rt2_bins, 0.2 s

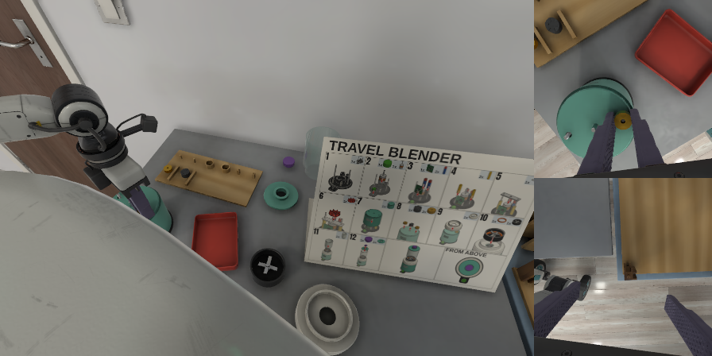R 329 -410 964, 0 0 -100, 18 -98 0, 128. L 231 459 879, 0 0 -100, -8 -100 0, 23. Base. Head 36 49. Camera 133 46 1358, 53 39 -75, 59 -81 0

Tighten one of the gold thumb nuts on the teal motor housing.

0 128 128 128 128 128 128 0 128 128 128 128 128 43 255 128 128 128 128 128
